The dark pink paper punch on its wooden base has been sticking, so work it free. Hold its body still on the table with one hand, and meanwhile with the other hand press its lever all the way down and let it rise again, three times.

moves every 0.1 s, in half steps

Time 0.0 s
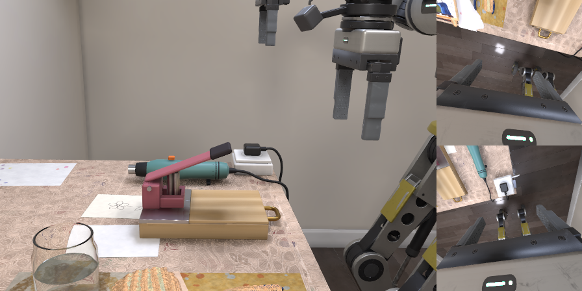C516 R531510494500600500496500600110e566459557 L552533389500600500495500600110e616462362

R500500500500500500460 L500500500500500500460
R496508483498494504460 L490500506502500503460
R489522457492486510460 L473502517507500507460
R485538431489480512460 L457504525511500510460
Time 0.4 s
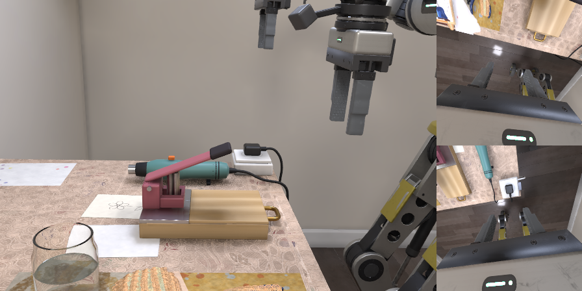C516 R530513488495600496490503599044e565460556 L548534392497600503495497600050e615461362

R482548419487478513460 L447504532511500510460
R482552412486478516469 L443504534512500511465
R482554412486478516500 L443504534512500511500
R483556414486478516500 L443506534512500511500
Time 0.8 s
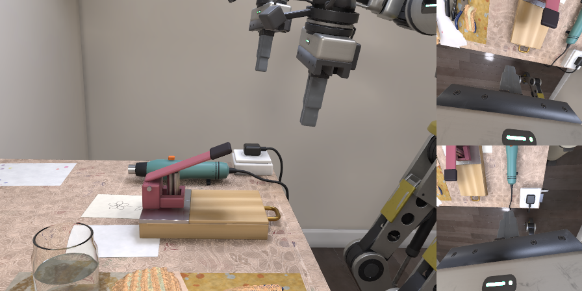C516 R526525469487598485473511596000e561467546 L536534399489599512496488599000e607460366

R482560416485478514500 L442508535511500514500
R482564419485478514500 L443508534511500514500
R483566421486478516500e493542452 L443510534512500511500
R485568424485476517500e495542456 L443512534512502511500
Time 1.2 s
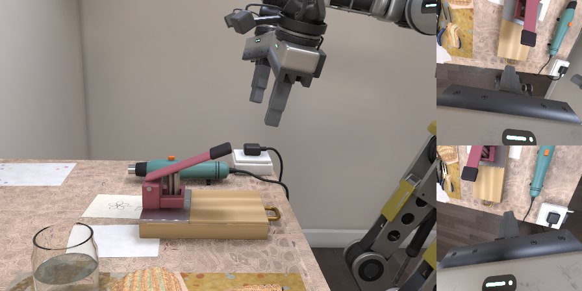C516 R523538452480594473456516588000e559476535 L523537406481596520498479598000e599461370

R486572426485476517500 L443512534513500513500
R486576430486478516500 L445514533513500513500
R487578435486478516500 L447518532510500512500e465512523
R487580439486478516500 L447520532510500512500e464512525
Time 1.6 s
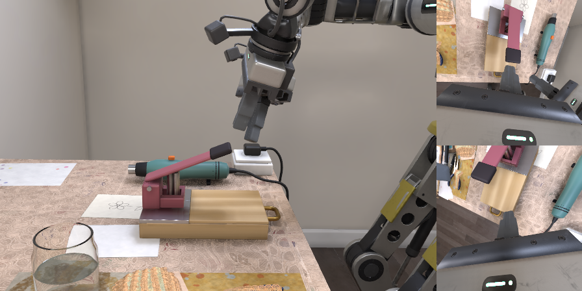C516 R520555437476588459439519577000e559488526 L512540413472592528500471596000e592464374

R488584444486478516500 L448522531512500511500e466520522
R490576452487480513500 L454524525512500511500e471522518
R492562465489482512500 L465522520509500511500e477508520
R494540480492488510500 L478514514e484496520
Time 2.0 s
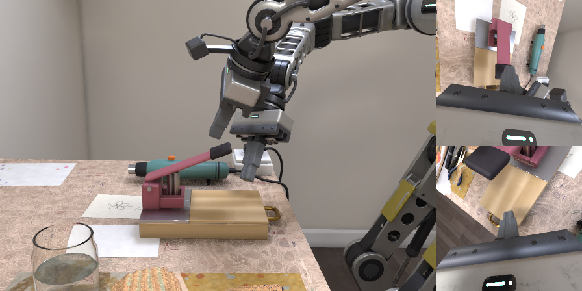C516 R518570428474582448427519566000e563502518 L503545418466587535503464593000e585468378

R498522489 L490506506502500503500e490498511
L497502502e498498504
R500502500500500500500
R498500501
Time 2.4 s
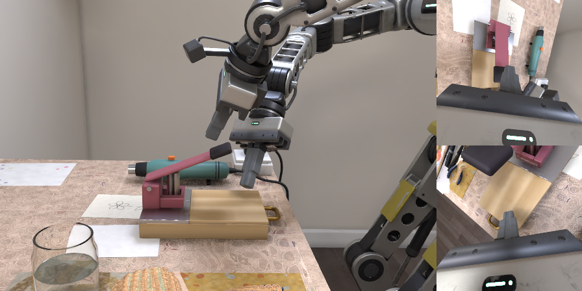C516 R518571427474581447426519565000e564504517 L502545419465587535503463593000e584467380

L500500500
hold
R500508500
R500516500
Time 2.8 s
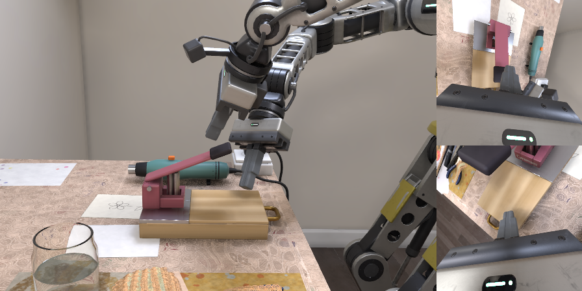C516 R518573427474581447426519565000e564505517 L502545419465587535503463593000e584467380

R500516500
R498510501
R500506500
hold
hold
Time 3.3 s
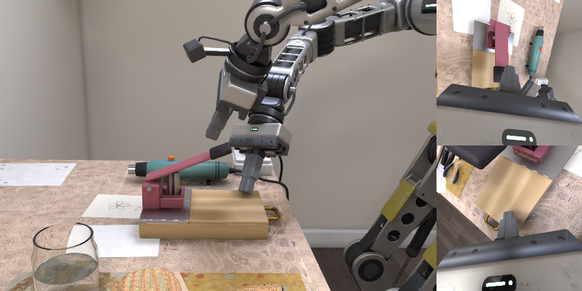C516 R518574427474581447426519565000e564506516 L502545419465587535503463593000e584467380

hold
R500506500
R500510500
R500512500
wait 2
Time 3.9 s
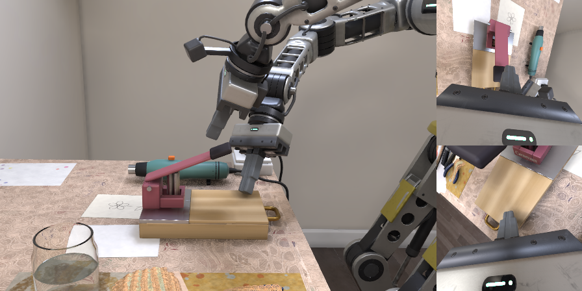C516 R518574427474581447426519565000e564506516 L502545419465587535503463593000e584467380

L512522500
R500514500 L524542501e502502496
L526550500e498500501
R500512500 L520548501e492498510
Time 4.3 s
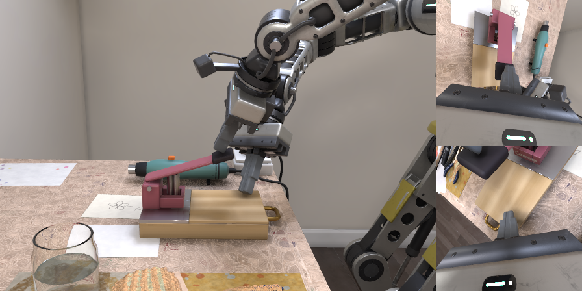C516 R518574427474581447426519565000e564506516 L506552419464587535503463593000e584467380

L514544500e490498514
L510536501e488498515
L507526500e488496515
L504520500e490496514
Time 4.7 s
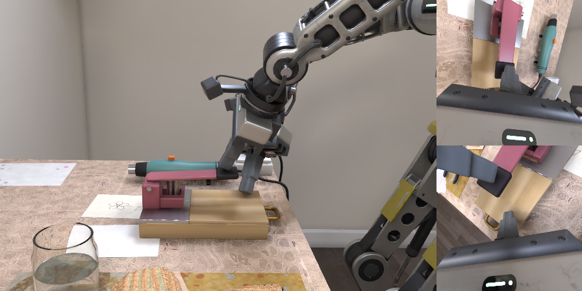C516 R518574427474581447426519565000e564506516 L508559419464586535503463593000e582467382

L502516499e491498513
L502516499e492500510
Le494502506
hold
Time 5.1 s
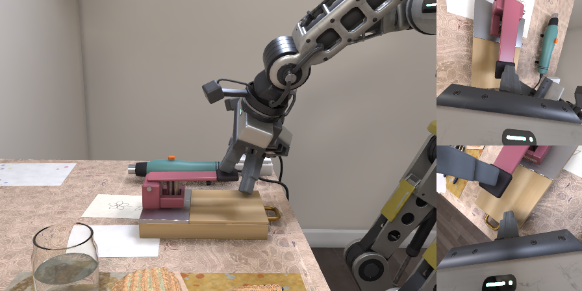C516 R518574427473580447426518565000e565506516 L508560419464586535503463593000e581466384

hold
L499498498
L494482499e507494496
L487460499e512492490
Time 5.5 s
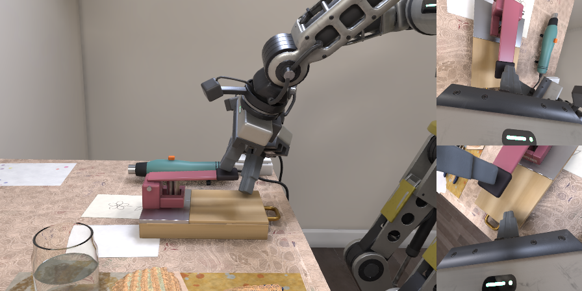C516 R518574427474581447426519565000e564506516 L508558419465587535503463593000e581465384

L480448499e511494488
L476452499e509494492
L476460499e504500495
L480474499e502504496
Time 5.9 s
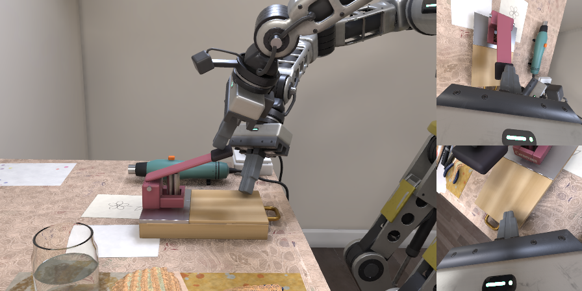C516 R518574427474581447426519565000e564506516 L505549419465587535503464593000e583464382

Le501508494
L504512500
L516532499
L521544499
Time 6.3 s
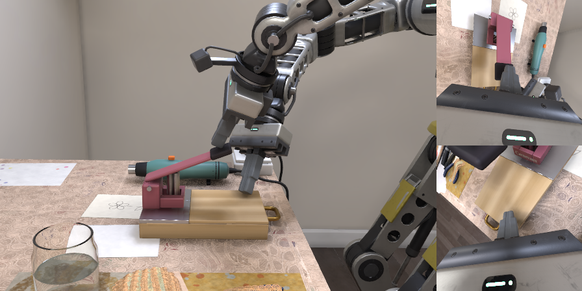C516 R518574427474581447426519565000e564506516 L505550419465587535503463593000e583466381

L519548500e497510499
L514544500e491504508
L512536500e488498515
L507526500e487494518
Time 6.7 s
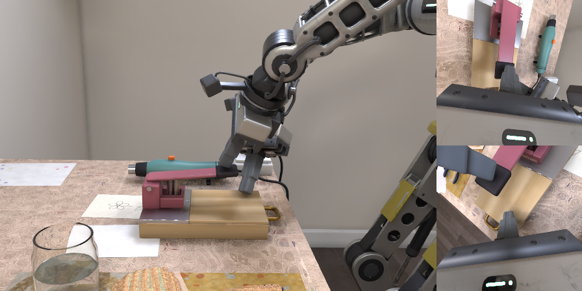C516 R518574427474581447426519565000e564506516 L508558419464586535503463593000e582467382

L504520500e490496514
L502516499e492500510
L502514499e492500510
L499500498e499494506
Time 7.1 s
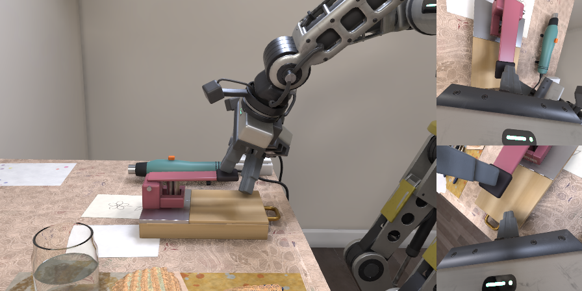C516 R518574427473581447426518565000e565507516 L508560419464586535503463593000e581466384

L494482499e505494497
L487460499e511490491
L480446499e511490491
L476452499e507496493
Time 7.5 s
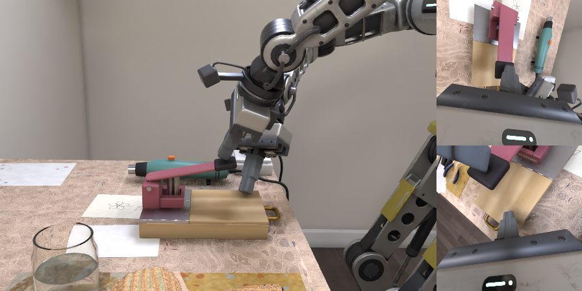C516 R518574427474581447426518565000e564506516 L507553419465587535503464593000e582464383

L476462499e504502495
L480474499e501504497
Le501506494
L504512500
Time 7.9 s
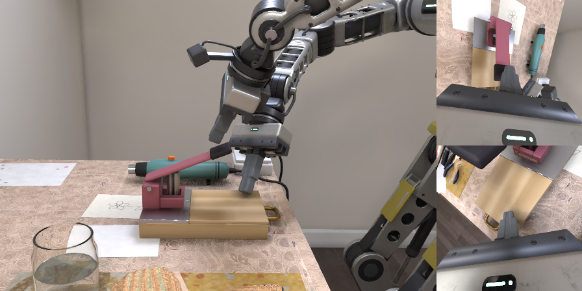C516 R518574427474581447426519565000e564506516 L503547419465587535503464593000e583465382

L516532499
L521544499
L519548500
L516544499e491506508
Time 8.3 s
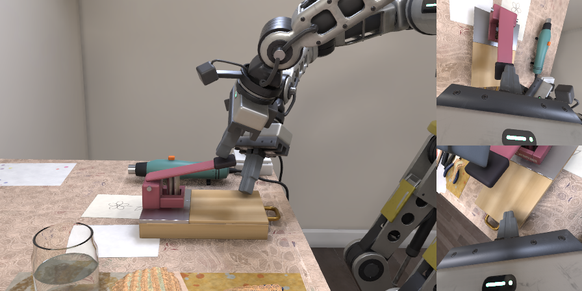C516 R518574427474581447426519565000e564506516 L507555419464587535503463593000e583467380

L512538500e486496519
L504526500e487496518
L504520500e490498514
L502516499e490500511
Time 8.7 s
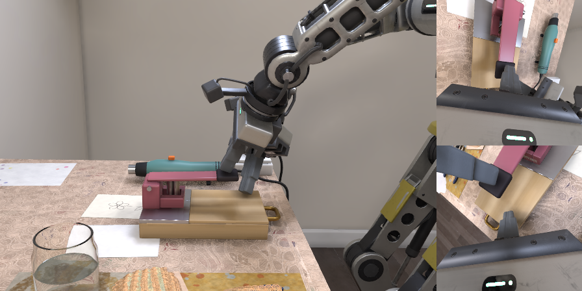C516 R518574427474581447426518565000e564507516 L508560419464586535503463593000e581467383

Le492498510
L500500500
R500514500 L496482500e505494497
L487460499e511492491
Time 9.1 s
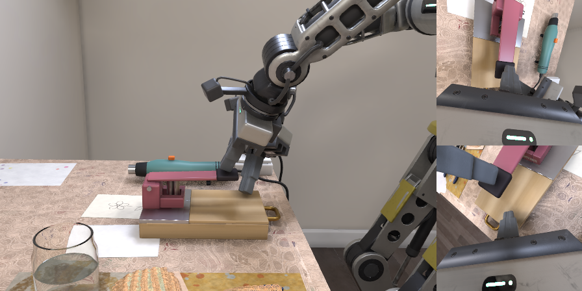C516 R518574427474581447426519565000e564506516 L508558419465587535503464593000e581465384

R500512500 L480446499e512490490
L471446499e508498490
L468450499e503504493
L477470498e501504497
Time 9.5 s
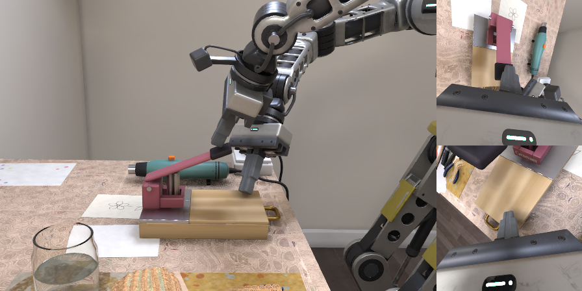C516 R518574427474581447426519565000e564506516 L504548419465587535503463593000e583464382

hold
hold
L497500499
R500508500 L499496498500500500540
R501486502 L503478498500500500540e511496488
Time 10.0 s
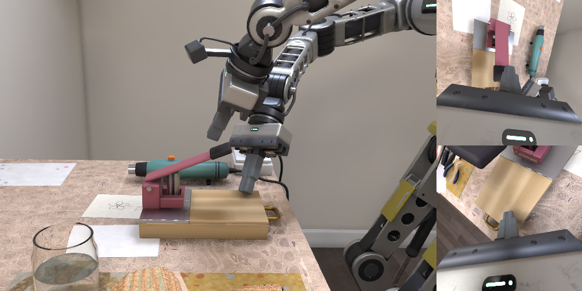C516 R518574427474581447426519565000e564506516 L502546419465587535503463593000e583464382

R503460505499500498540 L512456497500500500540e523486480
R515428519500500500540 L533436493500500500540e542464476
R528416539500500500540 L555428489500500500540
R538418556500500500540 L571432485500500500540
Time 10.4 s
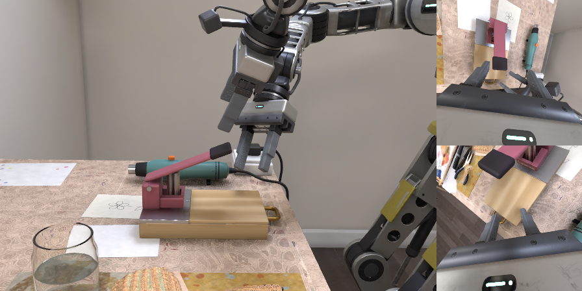C516 R520564430474581447426519565046e560496525 L507535418465587535503464593080e592458377

R544430562500500500540 L577444484
R540448555500500500534 L570460486
R531466542 L553474490
R517484523 L529488493
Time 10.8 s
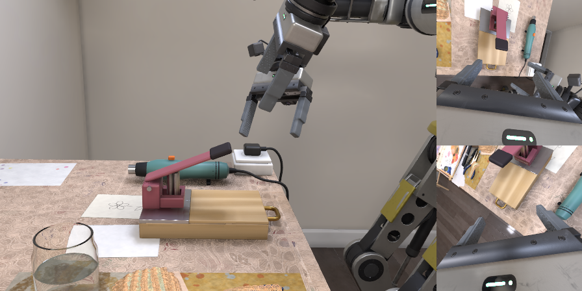C516 R529550443473581447426519565110e558486540 L523524415464587535503464593109e606452370

hold
hold
R500502500
hold
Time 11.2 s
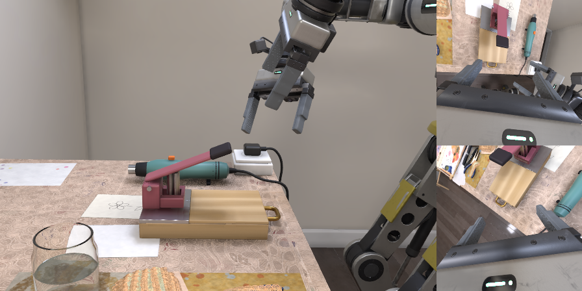C516 R530549444474581447426519565110e558485541 L524523414465587535503464593109e607452369

hold
hold
hold
hold
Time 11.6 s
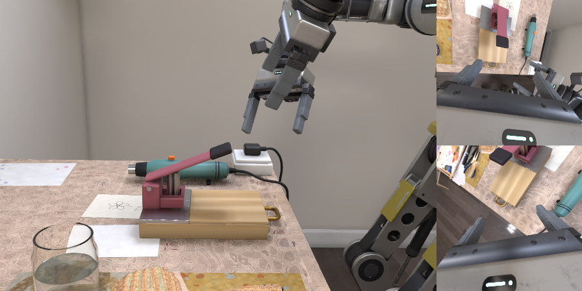C516 R530549444474581447426519565110e558485541 L524523414465587535503464593109e607452369

hold
hold
hold
hold
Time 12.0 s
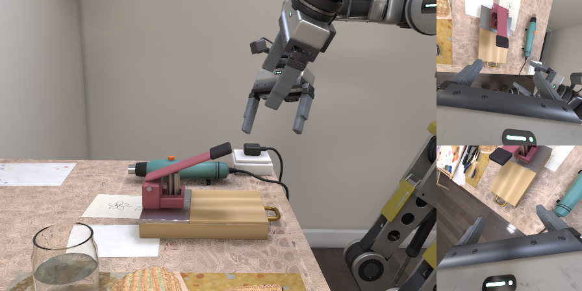C516 R530549444474581447426519565110e558485541 L524523414465587535503464593109e607452369

done
